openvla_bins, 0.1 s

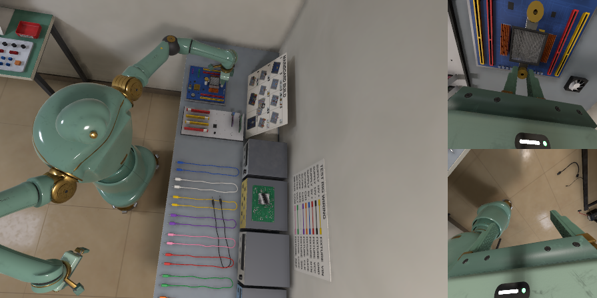R -537 428 943, -14 31 94, -42 84 -34, 110. L -5 -396 1505, -14 31 94, 12 -94 33, 20. Base. Camera 1371, 14 -31 -94

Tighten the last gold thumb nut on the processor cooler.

128 128 128 128 128 128 255 128 129 128 125 135 150 80 128 128 128
